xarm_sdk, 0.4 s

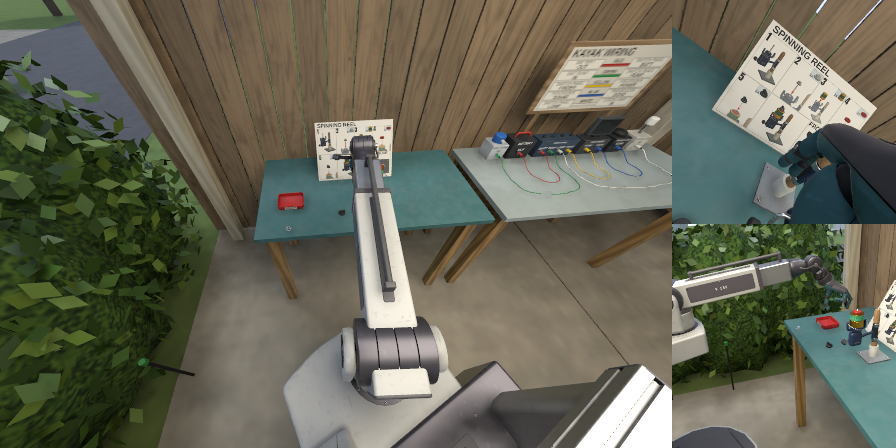R 664 -309 225, 0 0 -100, 85 -53 0, 69, tips 15 5 122, 24 90 123, 6 89 123, -9 31 78, -18 32 69. Base. Camera 21 133 826, 56 -31 -77, -48 -88 0
arm.set_servo_cartesian([663.7, -308.6, 224.6, 179.7, -0.1, 58.0])
arm.set_gripper_position(631)
arm.move_thumb(15.1, 5.4, 121.9)
arm.move_index(24.0, 89.8, 122.8)
arm.move_middle(6.3, 89.3, 123.1)
arm.move_ring(-8.7, 31.4, 77.7)
arm.move_little(-17.8, 32.1, 68.5)
base.move(0.0, 0.0, 0.0)

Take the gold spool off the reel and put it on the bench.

arm.set_servo_cartesian([657.1, -383.2, 276.1, 179.7, -0.2, 55.7])
arm.set_gripper_position(635)
arm.move_thumb(15.2, 4.6, 121.9)
arm.move_index(23.9, 90.0, 122.9)
arm.move_middle(6.3, 89.6, 123.1)
arm.move_ring(-8.7, 31.4, 77.9)
arm.move_little(-17.8, 32.2, 70.5)
base.move(0.1, -0.1, 0.0)
